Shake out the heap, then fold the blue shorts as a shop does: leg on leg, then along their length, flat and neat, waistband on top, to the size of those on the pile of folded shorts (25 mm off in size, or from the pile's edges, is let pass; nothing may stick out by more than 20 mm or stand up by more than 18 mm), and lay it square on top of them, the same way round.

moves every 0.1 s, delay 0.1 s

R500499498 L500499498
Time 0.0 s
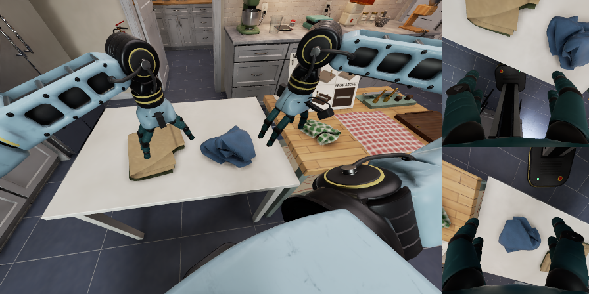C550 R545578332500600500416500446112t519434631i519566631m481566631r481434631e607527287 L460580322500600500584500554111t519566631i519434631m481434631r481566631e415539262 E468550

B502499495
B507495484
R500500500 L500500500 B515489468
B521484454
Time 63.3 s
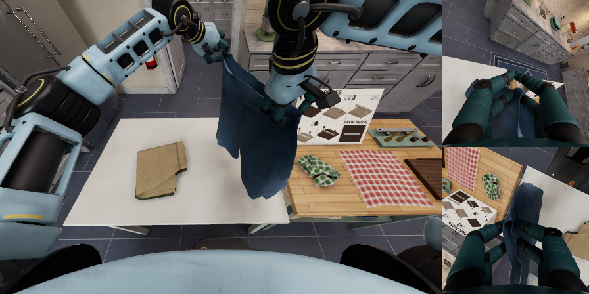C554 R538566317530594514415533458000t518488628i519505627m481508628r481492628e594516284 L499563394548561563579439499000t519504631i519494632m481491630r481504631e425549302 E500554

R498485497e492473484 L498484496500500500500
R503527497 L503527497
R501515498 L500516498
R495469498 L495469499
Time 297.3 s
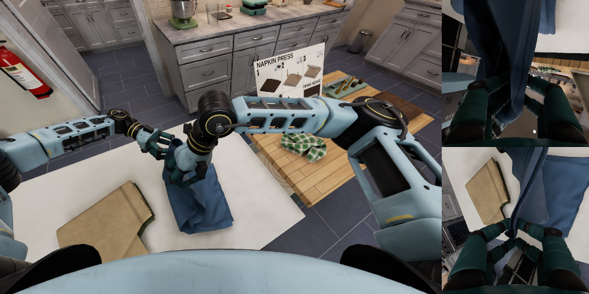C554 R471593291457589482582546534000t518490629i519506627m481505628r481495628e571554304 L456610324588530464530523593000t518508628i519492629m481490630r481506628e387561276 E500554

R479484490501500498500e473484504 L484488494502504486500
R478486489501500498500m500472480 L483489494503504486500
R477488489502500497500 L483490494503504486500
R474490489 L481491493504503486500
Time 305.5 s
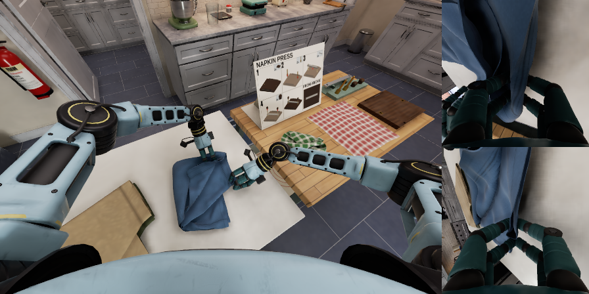C554 R513643307432569475565572524001t518489629i519507627m481506628r481493628e607576278 L487644336527589465479542588000t518508628i519492629m481490630r481506628e429559303 E500554

Rt500488502i500516504
Rt500496501i500507501m500507501
Ri500502500
Ri500499500
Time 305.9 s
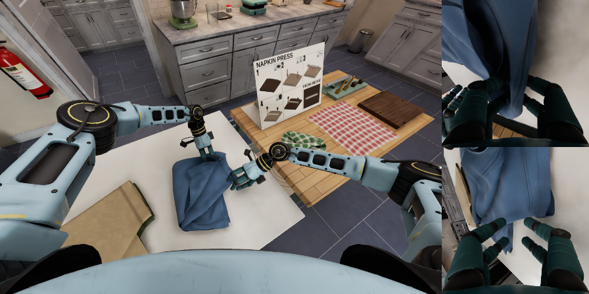C554 R513643307432569475565572524027t518478631i519522631m481520631r481480631e607576278 L486644336527589465479542588000t518508628i519492629m481491630r481506628e429559303 E500554

Rt500501500
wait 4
R498499500
hold
hold
R499500499
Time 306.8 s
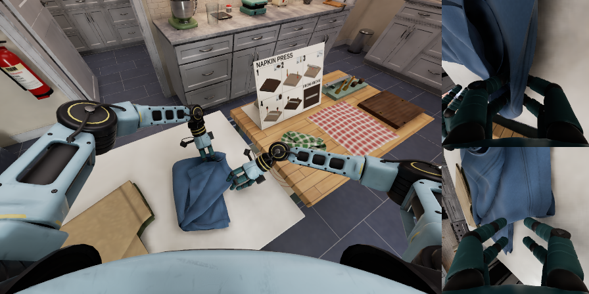C554 R512643307432569475565572524026t518479631i519521631m481521631r481480631e607576278 L486644336527589465479542588000t518508628i519492629m481491630r481506628e429559303 E500554

hold
hold
R505499500
R510499501m500501500r500499500
R517499502501500499500
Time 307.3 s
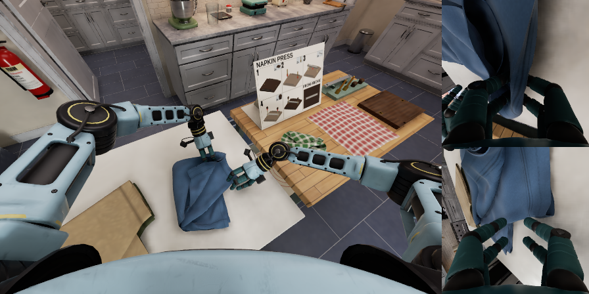C554 R514643307432569475565572524026t518479631i519521631m481521631r481479631e607576278 L486644336527589465479542588000t518508628i519492629m481491630r481506628e429559303 E500554

R521499503501500498500t500499500i500501500
R522498503501500498500r500499500
R519497503501500497500m500501500r500499500
R514496503501500496500 L499499499
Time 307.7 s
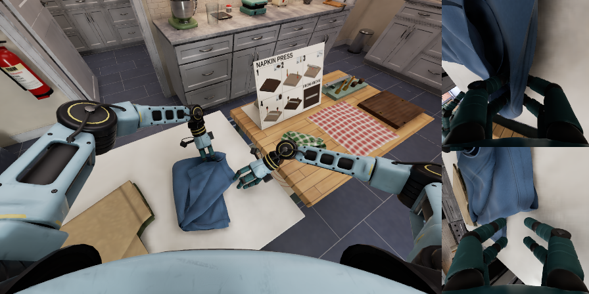C554 R521643309434571476567570524027t518478631i519522631m481522631r481478631e610574275 L486644336527589465479542588000t518508628i519492629m481491630r481506628e429559303 E500554

R509495503502500495500t500499500i500501500m500501500r500499500
R506493502502500494500m500501500r500499500
R505491501502500494500t500498500i500502500m500501500r500498500
R505488501502500493500m500501500
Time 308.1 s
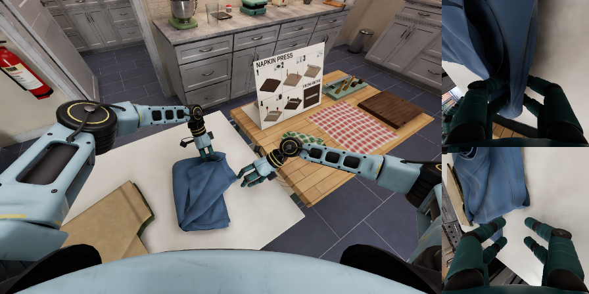C554 R524641310439576478571565526030t518477631i519523631m481523631r481477631e612571275 L486644336527589465479542588000t518508628i519492629m481491630r481506628e429559303 E500554

R504486501503500493500m500502500
R503483501503500493500
R502481500502500493500t500499500i500501500r500499500
R501479500502500492500
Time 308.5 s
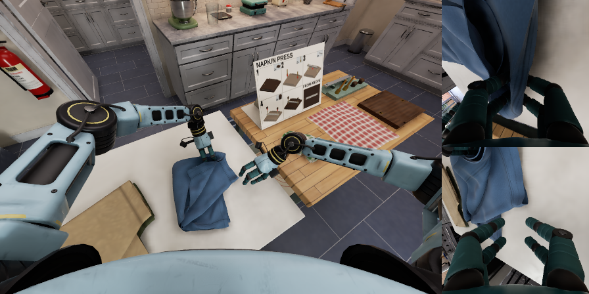C554 R526636311445581481576558528032t518476631i519524631m481525631r481476631e613567275 L486644336527589465479542588000t518508628i519492629m481490630r481506628e429559303 E500554

R501478500502500492500t500499500i500501500m500501500r500499500
R500480500502500494500r500499500
R500483499502500495500
R500489499
